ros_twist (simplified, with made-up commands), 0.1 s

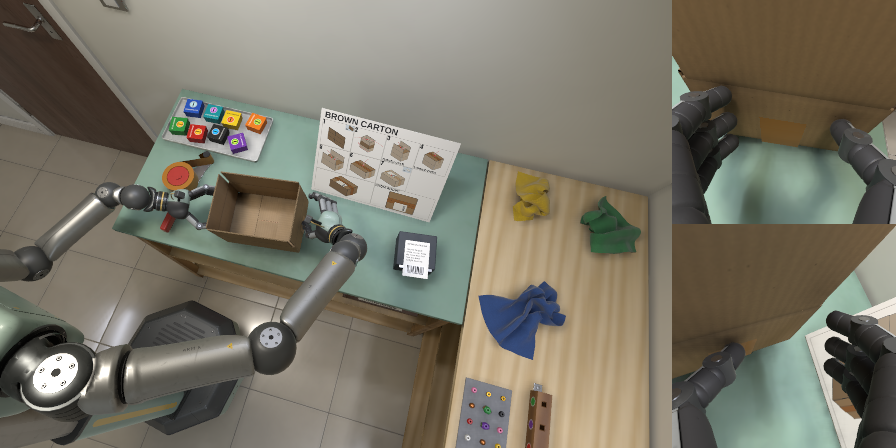R 664 -389 129, 38 74 -56, 87 -9 48, 68, tips 0 -43 145, 23 43 147, 0 43 146, -23 43 147. L 554 -109 98, 39 -83 -40, -92 -37 -12, 80, tips 0 50 145, 23 -51 147, 0 -48 147, -23 -48 147. Base. Camera 297 -647 1224, 31 15 -94, 43 -90 0

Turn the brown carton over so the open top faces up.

right_twist: {linear: {x: 0.003, y: 0.010, z: -0.067}, angular: {x: -0.02, y: 0.03, z: -0.02}}
right_gripper: {position: 0.075}
right_thumb: {thumb_x: 0.000, thumb_y: -0.012, thumb_z: -0.006}
right_index: {index_x: 0.000, index_y: 0.000, index_z: 0.000}
right_middle: {middle_x: 0.000, middle_y: 0.000, middle_z: 0.000}
right_ring: {ring_x: 0.000, ring_y: 0.000, ring_z: 0.000}
left_twist: {linear: {x: -0.006, y: 0.005, z: -0.067}, angular: {x: -0.03, y: 0.51, z: 0.06}}
left_gripper: {position: 0.079}
left_thumb: {thumb_x: 0.000, thumb_y: 0.000, thumb_z: 0.000}
left_index: {index_x: 0.000, index_y: 0.000, index_z: 0.000}
left_middle: {middle_x: 0.000, middle_y: 0.000, middle_z: 0.000}
left_ring: {ring_x: 0.000, ring_y: 0.000, ring_z: 0.000}
cmd_vel: {linear: {x: 0.000, y: 0.000}, angular: {z: 0.00}}
